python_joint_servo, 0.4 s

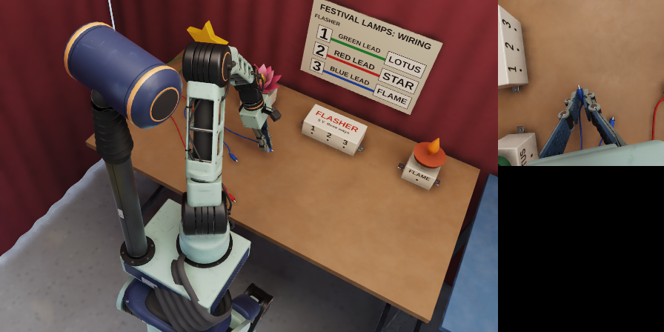R joints -34 23 -21 118 -14 40 110, 462 38 69, 11 -28 -95, -99 -10 -8, 11. Torso joints 244. Base. Camera -525 -355 1273, 57 26 -78, 49 -87 7
arm.servo_j([-0.596, 0.405, -0.369, 2.054, -0.249, 0.690, 1.927])
arm.gripper.move(0.011)
torso.move(0.244)
base.move(0.000, 0.000, 0.000)

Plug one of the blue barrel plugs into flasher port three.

arm.servo_j([-0.352, 0.326, -0.280, 2.129, -0.202, 0.530, 1.460])
arm.gripper.move(0.000)
